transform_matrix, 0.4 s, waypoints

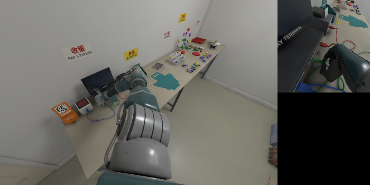R 378 -597 848, 32 -25 -91, -63 -77 -1, 0, tips 17 37 106, 19 52 108, 7 45 63, -10 41 57, -22 40 52. Base. Head -83 48. Camera 59 -84 1545, 8 -67 -74, -99 -12 0
matrix: 0.705 -0.633 0.320 0.378 -0.580 -0.774 -0.253 -0.597 0.408 -0.007 -0.913 0.848; gripper: 0.000; thumb: 0.017 0.037 0.106; index: 0.019 0.052 0.108; middle: 0.007 0.045 0.063; ring: -0.010 0.041 0.057; little: -0.022 0.040 0.052
base: 0.000 0.000 0.000
head: -1.452 0.829

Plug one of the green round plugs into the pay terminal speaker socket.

matrix: 0.706 -0.629 0.324 0.386 -0.575 -0.777 -0.256 -0.605 0.413 -0.006 -0.911 0.853; thumb: 0.020 0.052 0.097; index: 0.023 0.038 0.098; ring: -0.011 0.042 0.056; little: -0.022 0.041 0.051
